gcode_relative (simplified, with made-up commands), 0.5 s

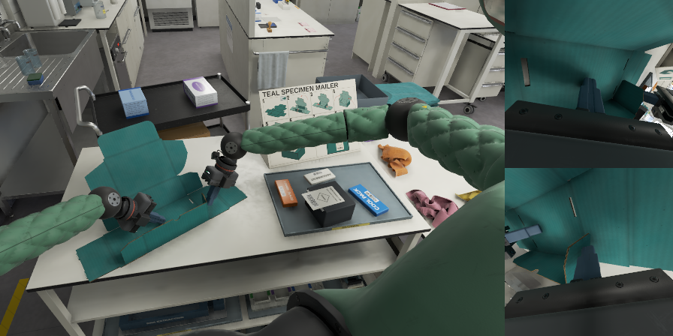R 781 65 36, -14 50 -86, 23 -82 -52, 0. L 779 228 16, 18 -63 -76, 19 -74 65, 0. Base. Camera 43 235 774, 72 -31 -62, -39 -92 2

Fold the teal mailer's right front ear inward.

T1 G91 G1 X-30.2 Y52.9 Z-7.9 A-5.1 B-1.2 C-0.1 S0.0
T2 G91 G1 X0.1 Y0.4 Z-0.2 A0.0 B0.0 C0.0 S0.3
